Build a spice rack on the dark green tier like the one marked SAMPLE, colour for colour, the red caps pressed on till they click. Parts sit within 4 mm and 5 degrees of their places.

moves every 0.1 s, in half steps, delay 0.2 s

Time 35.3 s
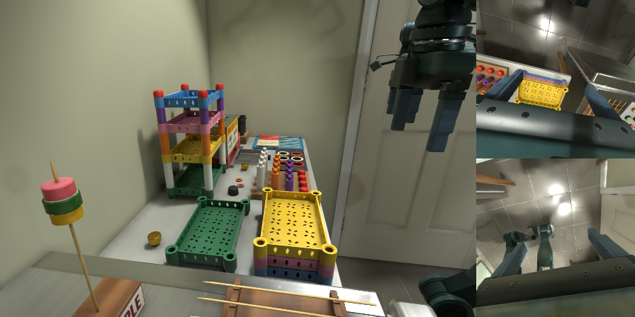C521 R617536424499600500515500599110e674493473 L575528344500600500486500401110e598486274

hold
B503498495
B512493482
B523485465
B532478450
B538473440
B541471435
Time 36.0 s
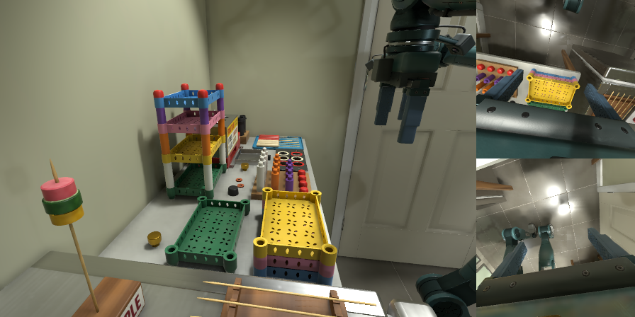C521 R618536437499600500524500597110e679493482 L568528363500600500476500403110e584486291

B541471436
B537474442
B530479452
B521486466
B510493483
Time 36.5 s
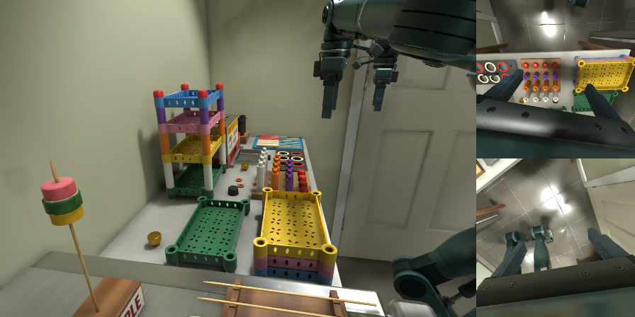C521 R624536471499600500546501589110e694493500 L559528409500600499455499411110e559486335

hold
hold
hold
hold
hold
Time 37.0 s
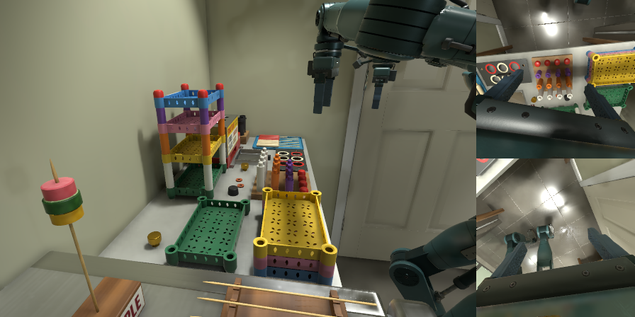C521 R626536474499600500548500588110e696493502 L559528414500600500452500412110e557486341

hold
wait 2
L498500499500496500500
L498502499499492502500
L496504499501486503500
L496504500500482504500
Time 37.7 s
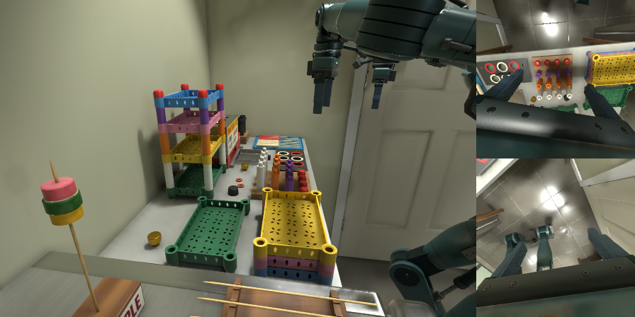C521 R626536474499600500548500588110e696493502 L559528415500600499455499411110e557486341

L492504499500476504500
L492506499502470505500
L490508498504466508500
L488508498504462508500
L488508498504458508500
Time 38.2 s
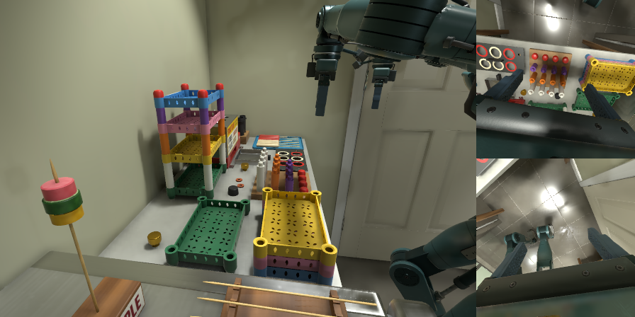C521 R626536474499600500548500588110e696493502 L557530414494600500478499402110e557485340

L486508497505454508500e498506495
L486508497507450509500e496510492
L484510496510448508500
L484510496512444509500
L484510496512440509500
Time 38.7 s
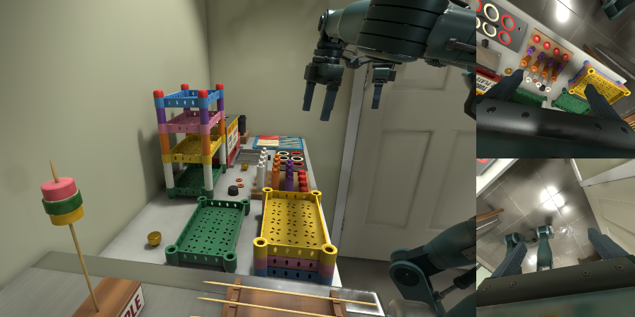C521 R626536474499600500548500588110e696493502 L553532414486599502523505403110e556487338

L484510498514440509500
L482510498515438510500
L482510496518436509500
L484510496520436510500
L484508496522436510500
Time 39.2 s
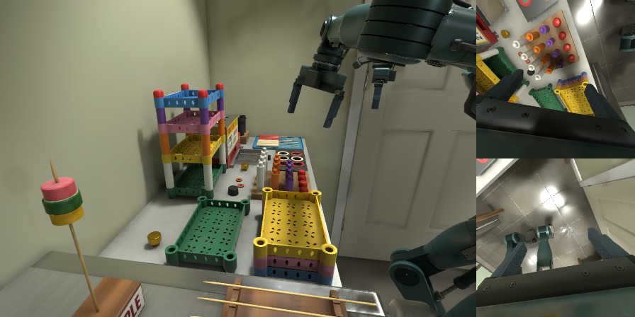C521 R626536474499600500548500588110e696493502 L549535413475597504571521433110e555487336

L484508498523436508500
L484508498525436507500e499500491
L486508497528438506500e499500491
L486506497528440506500e499500487
L488506498528442504500e499500491
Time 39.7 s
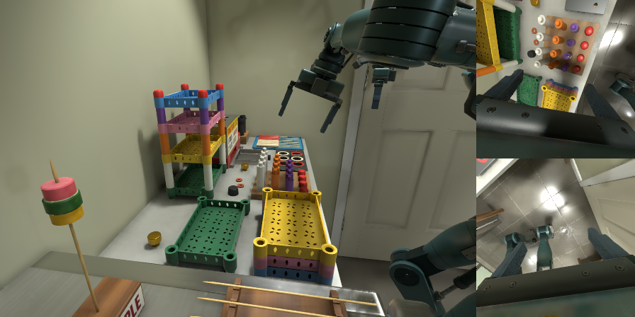C521 R626536474499600500548500588110e696493502 L544537412464593508593536491110e555488333

L488506498530442505500e499500491
L488506498530446505500e499502491
L490504498529448502500e499502491
L492504499530452500500e499502491
L492504499529454502500e499502491
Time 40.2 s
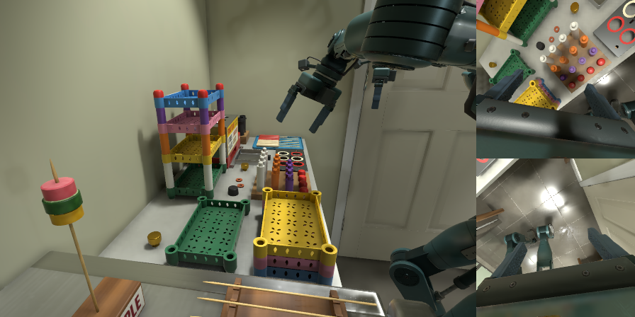C521 R626536474499600500548500588110e696493502 L541539411455589511581534548110e555488331

L492504497527458502500e499502491
L494504500525462501500e499500491
L494502500526464499500
L496502500523468500500
L498502499520472499500e500500496
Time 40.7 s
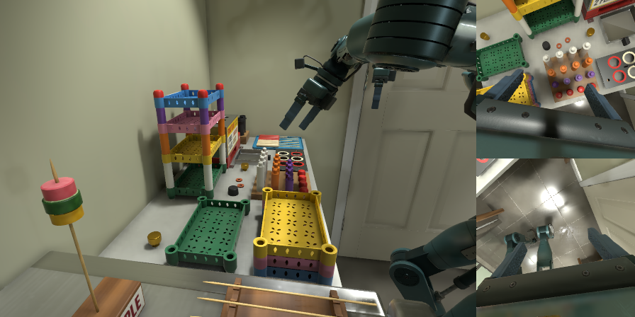C521 R626536474499600500548500588110e696493502 L539540411449585515554518582110e554489329

L498502499518476498500
L496500500515480499500
L498502499513484500500e501498498
L498502499509488499500
L500500500506492500500
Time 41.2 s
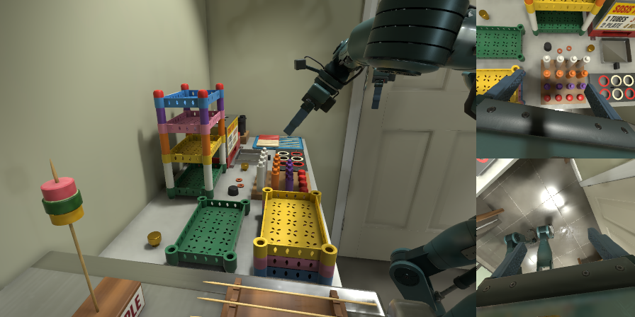C521 R626536474499600500548500588110e696493502 L538540411446582518535503594110e554489328

L500500500504496500500
hold
hold
L498502499500500500460
L492510499500500500460
L484522496500500500460
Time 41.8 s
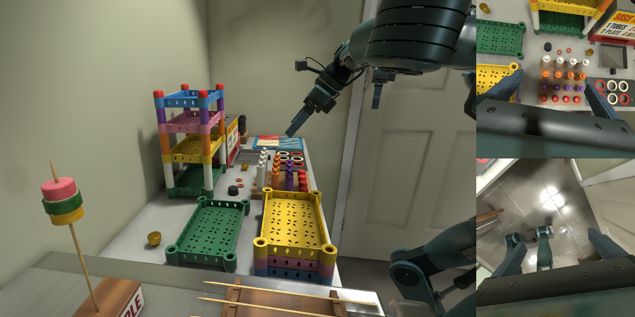C521 R626536474499600500548500588110e696493502 L538540411446582518532500595110e554490327

L472538494500500500460
L462550492500500500460
L459556491500500500460
L459554489499500502460
L469542491499500502467
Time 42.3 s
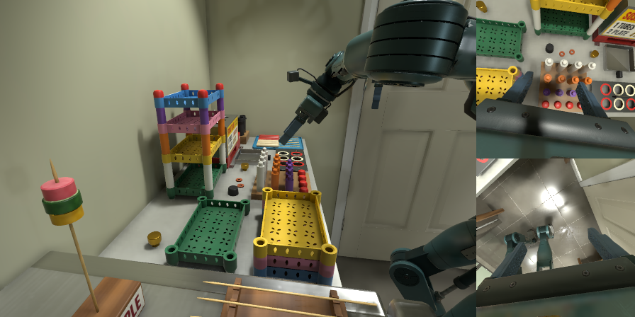C521 R626536474499600500548500588110e696493502 L531550410446582518532500595069e553496325

L481528495
L490512498
hold
hold
hold
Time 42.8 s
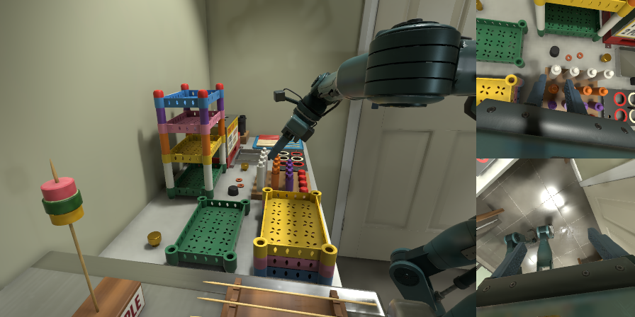C521 R626536474499600500548500588110e696493502 L525558408445582518531500595031e553499324

hold
L488504504e500492504
L475510510e500496511
L465516515e499510519
L460522515
L471536510
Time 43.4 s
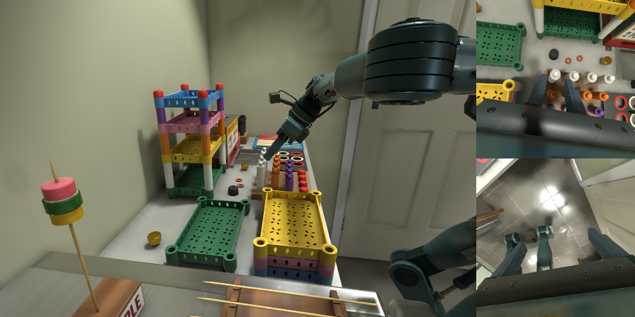C521 R626536475499600500548500588110e696493502 L521560410445582518531500595031e553500327

L486546503
L496542500
L500532500500500500500
L500524500
L500520500500500500469
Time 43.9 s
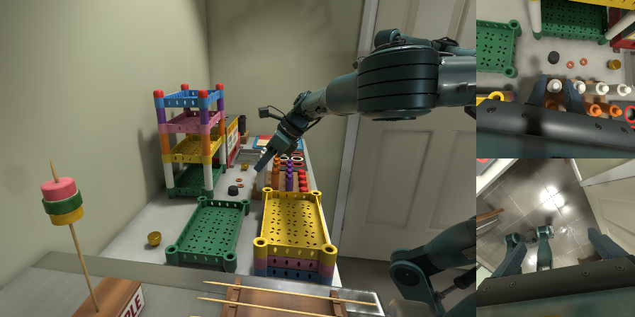C521 R626536474499600500548500588110e696492502 L516570411445582518531500595031e553505329

L500512500
hold
hold
hold
hold
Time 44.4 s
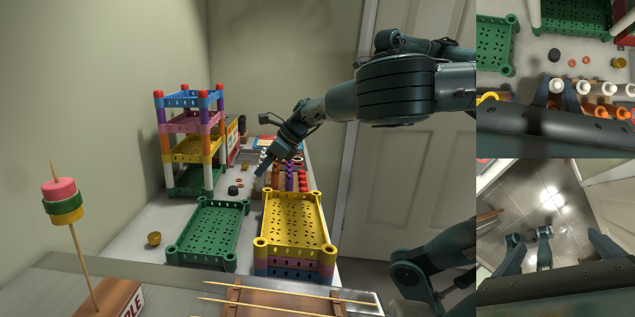C521 R626536474499600500548500588110e696492502 L516573411445582518531500595021e553507330

L500496500
L500482500
L498468499
L492456493
L480454484
L459466468e501476468
L438484449
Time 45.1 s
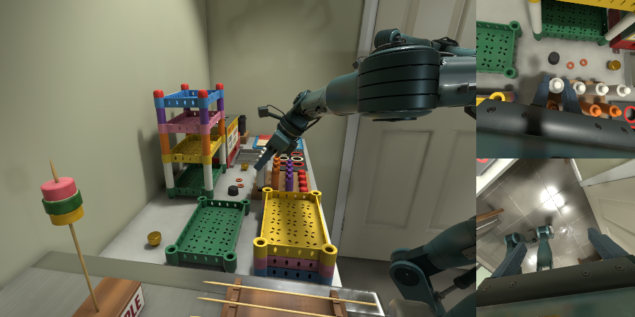C521 R626536475499600500548500588110e696492502 L515565410445582518532500595021e553503327

L422492435
L413492429
L414492432
L425494438
L446496455
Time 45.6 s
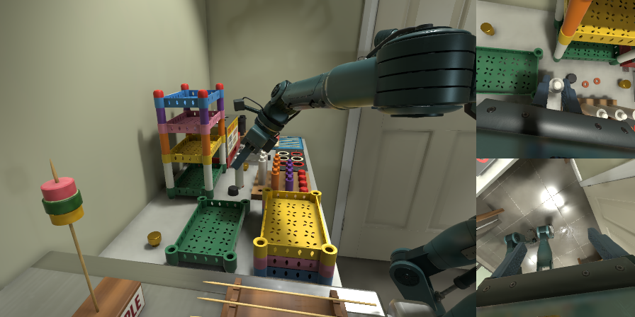C521 R626536474499600500548500588110e696492502 L496561395446582518531500595021e554502316

L465496472
L481498487
hold
L500500500
hold
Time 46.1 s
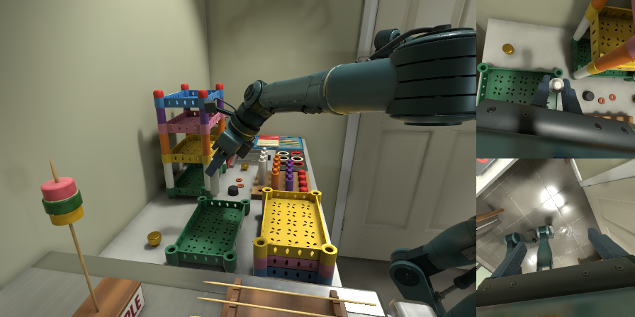C521 R626536474499600500548500588110e696492502 L485560386445582518531500595021e554502313

L499500502
L487500512
L473504522
L464508527
L464512527
L473516522500500500500
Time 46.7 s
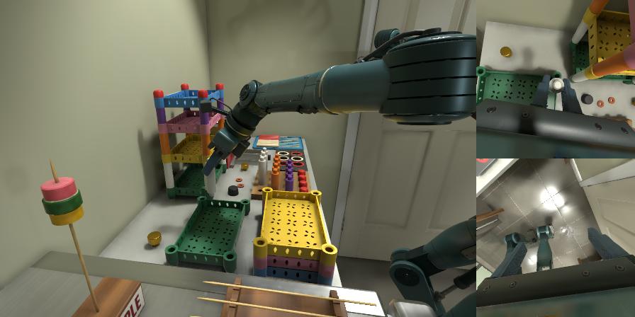C521 R626536474499600500548500588110e696492502 L481561389446582518531500595021e553504320

L484518513
L494520504
L498520499
L500522500
L500520500
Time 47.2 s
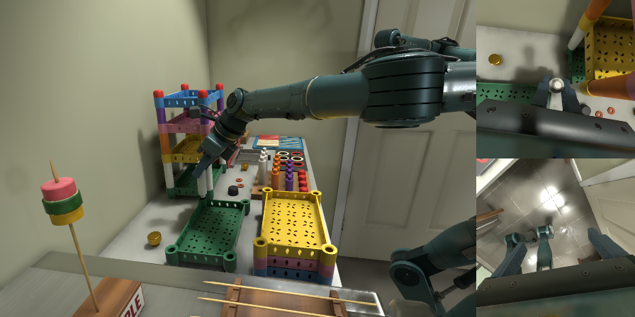C521 R626536474499600500548500588110e696492502 L476565393446582518531500595021e553507327

L500514500
hold
hold
hold
L500502500501500498510
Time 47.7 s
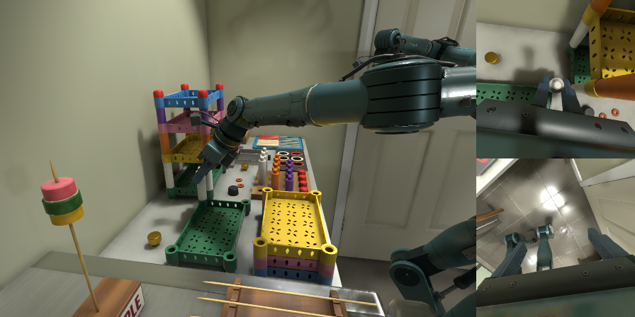C521 R626536474499600500548500588110e696492502 L476568393445582518532500595021e553508327

hold
L499500502500500500500
L502494501
L507484498
L515472495e499474480
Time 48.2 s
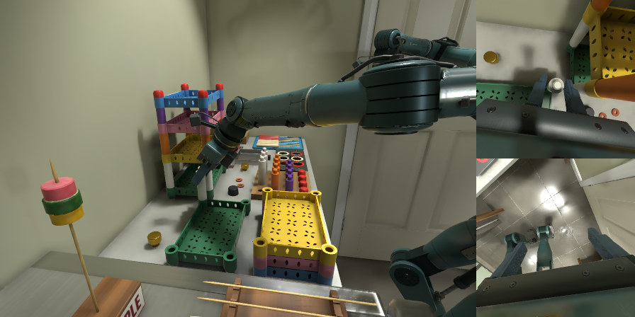C521 R626536474499600500548500588110e696492502 L476568393446582518532500595031e553508327

L530456498
L547442507
L563444525
L575454545
L583468558
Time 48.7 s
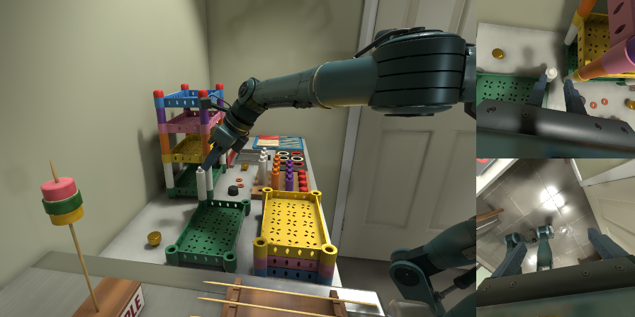C521 R626536474499600500548500588110e696492502 L486556395446582518532500595031e553500321

L589484565
L591504566
L588520562
L579532557e502504546
L567536548
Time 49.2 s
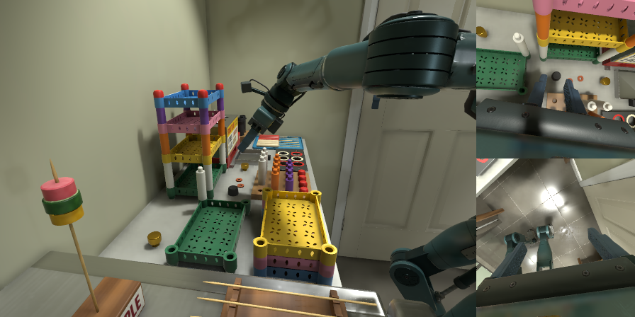C521 R626536474499600500548500588110e696492502 L510554412446582518532500595031e553498329

L551528536
L532520523
L515510510
hold
hold
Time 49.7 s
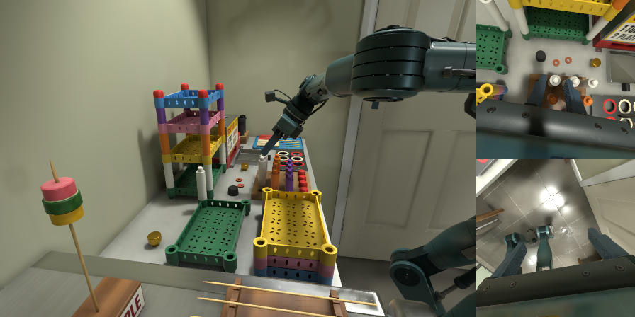C521 R626536474499600500548500588110e696492502 L522560420446582518531500595031e554500337

hold
L490506505
L481514506
L483524506
L486532503
L493538502
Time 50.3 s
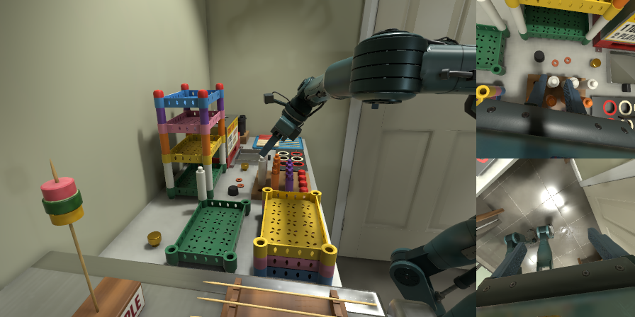C521 R626536474499600500548500588110e696492502 L520562421446582518531500595031e554501338

L497542501
L499534502
L500522500500500500469
L501510498
hold
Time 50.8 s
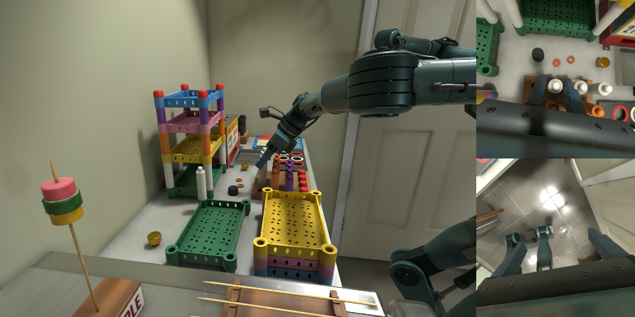C521 R626536474499600500548500588110e696492502 L518572422446582518532500595031e555507340

L500500500
hold
hold
L500498500
L500484500
L499466497
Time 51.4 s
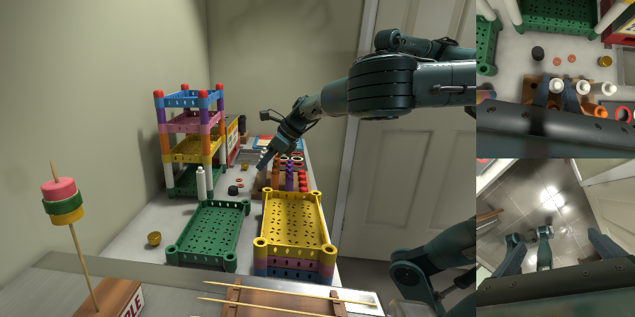C521 R626536474499600500548500588110e696492502 L518573422446582518532500595021e555507340

L494452487
Re500502500 L486446474e496466471
L473454447e494468447
L461466422e495476428
L452470405
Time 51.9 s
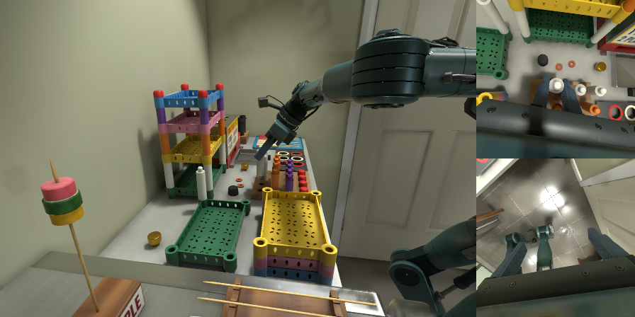C521 R626536475499600500548500588110e696493502 L515561415446582518532500595021e554500333

L450470398
L449472396
L448478393
L446486393
L446494393e524496424
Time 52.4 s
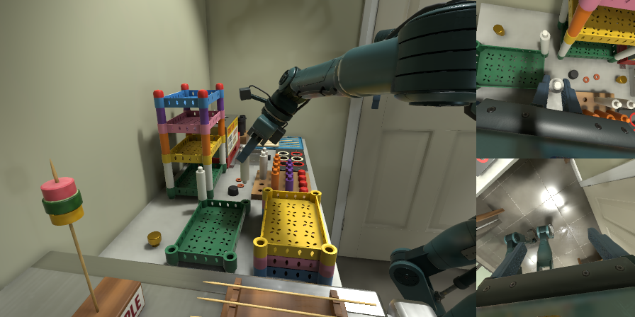C521 R626536474499600500548500588110e696493502 L501554387446582518532500595021e555497307

L446504393
L448512393
L448520393
L447524395499500502500
L451524403
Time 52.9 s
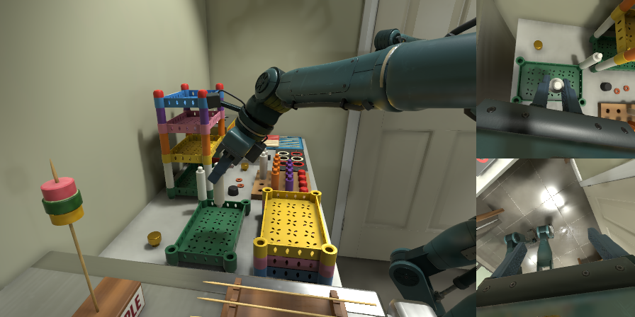C521 R626536474499600500548500588110e696493502 L487555358446582518532500595021e562499289

L457520414e513506477
L469514435
L480510456
L491506479
hold
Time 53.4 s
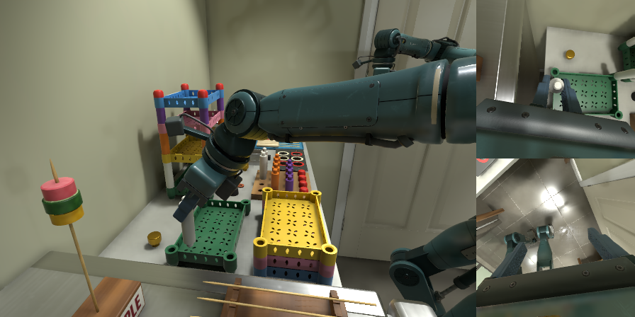C521 R626536474499600500548500588110e696493502 L477560338446582518532500595021e566501283

hold
L500500500
L497500501
L485500512
L472502524
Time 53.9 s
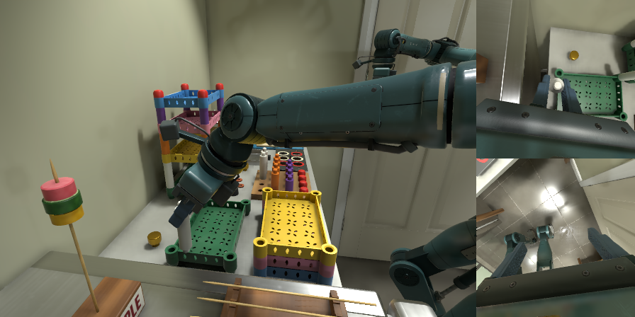C521 R626536474499600500548500588110e696493502 L476560337446582518532500595021e565502283

L465508530
L464510529500500500500
L473514522
L485518512
L494522504
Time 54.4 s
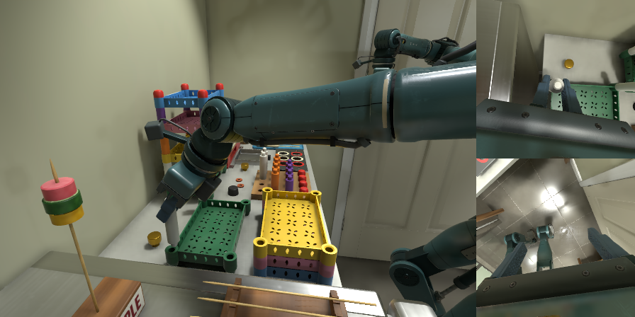C521 R626536475499600500548500588110e696493502 L468562344446582518532500595021e560503294

L497522501
L500522500
L501520498
L500512500
hold
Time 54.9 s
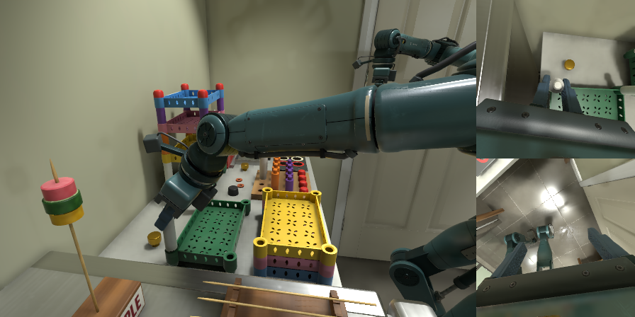C521 R626536474499600500548500588110e696493502 L467568344446582518532500595021e559506296

hold
L500502500500500500510
L500500500
hold
L500496500
L507484498
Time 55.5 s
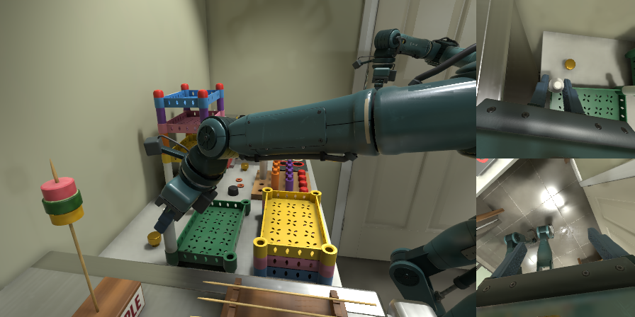C521 R626536474499600500548500588110e696493502 L467568344446582518532500595031e559506296

L517470495
L532454499
L548444507
L567446527e520470465
L580454549e512472479
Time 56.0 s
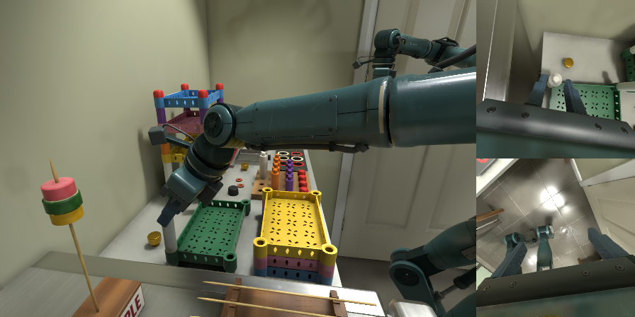C521 R626536474499600500548500588110e696493502 L472561344445582518532500595031e562502289

L582466567
L580476577
L571486590
L562498598
L555510604e471488566
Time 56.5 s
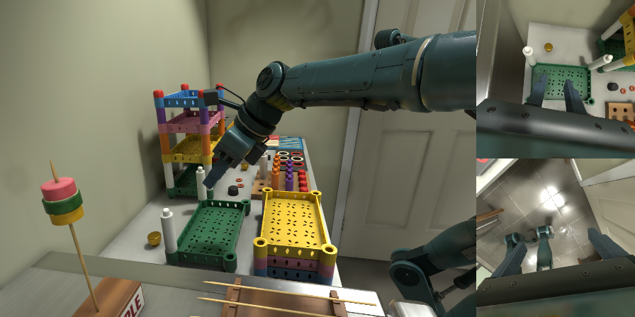C521 R626536474499600500548500588110e696492502 L493550360445582518532500595031e563497289

L548514607e469492578
L543516608e471500583
L543518608e476500594
L544520606
L541516607
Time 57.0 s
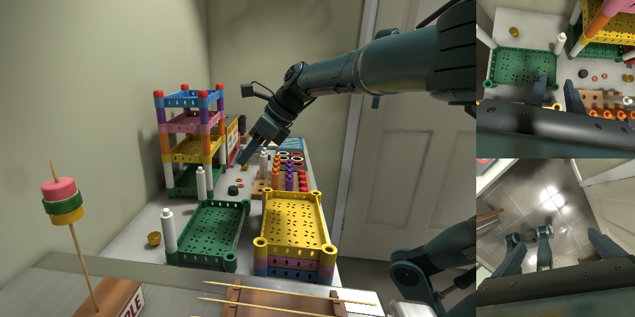C521 R626536474499600500548500588110e696492502 L507553389445582518532500595031e555496310

L541516607
L542518605
L540518598
L536514588e513510586
L527510565e514504567
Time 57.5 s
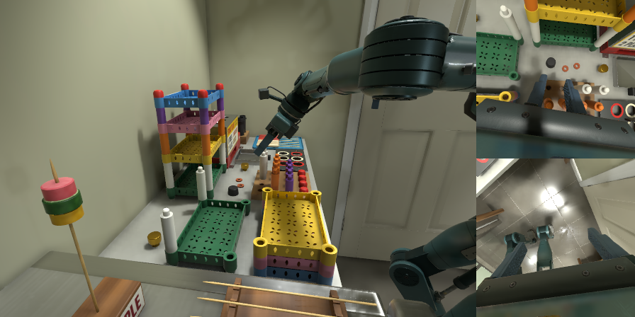C521 R626536474499600500548500588110e696493502 L519558418446582518532501595031e554499337

L517508540
L508504518
hold
hold
hold
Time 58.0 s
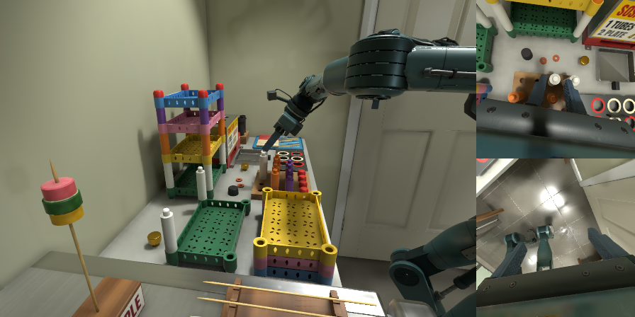C521 R626536474499600500548500588110e696493502 L524560431445582518532501595031e556500348

hold
hold
hold
L498500499
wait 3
L490506503
L483514505
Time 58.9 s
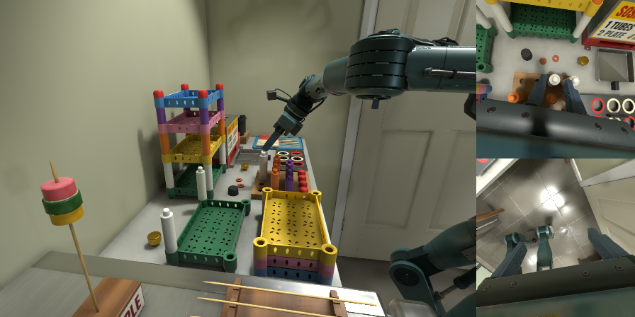C521 R626536474499600500548500588110e696493502 L524560431445582518532500595031e556500347

L483524506
L488532504
L495540502
L499542502
L500534500
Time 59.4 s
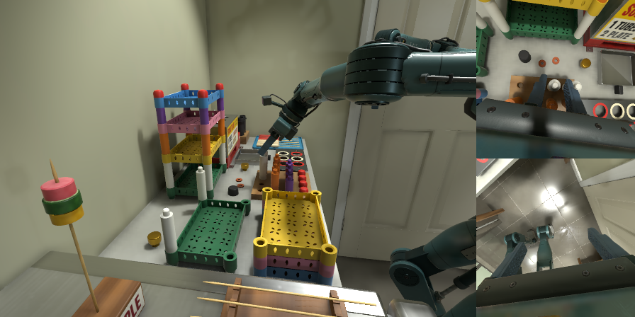C521 R626536474499600500548500588110e696493502 L520566432445582518532501595031e557504349

L500522500500500500469
L500510500
hold
L500500500
hold
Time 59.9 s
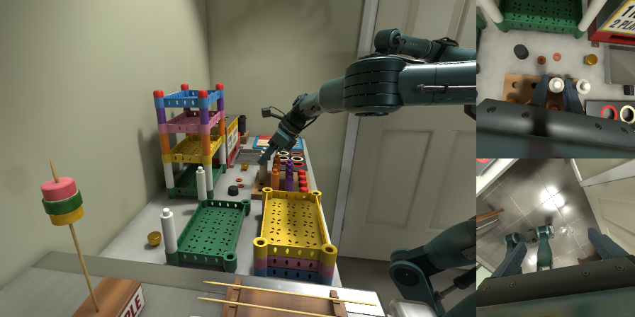C521 R626536474499600500548500588110e696493502 L520573432445582518532501595022e557507350

hold
L500496500
L500484500
L500466500
L498438499
L500416496
L498404482e495444475
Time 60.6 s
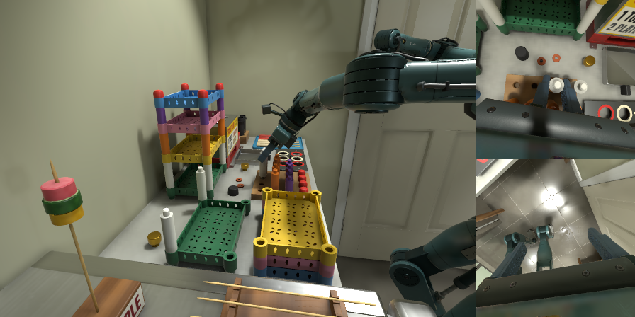C521 R626536474499600500548500588110e696493502 L520567432445582518532500595021e557504349

L495410462
L490428434
L488452410
L485470396
L483482389
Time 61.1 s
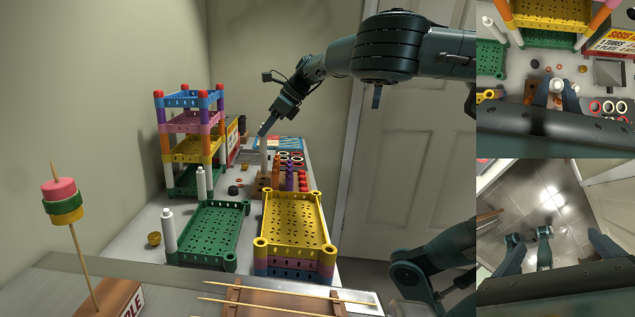C521 R626536475499600500548500588110e696493502 L519545421445582518532500595021e554492334

L483486385
L483486385e517492391
L485486386
L485488384
L483488385
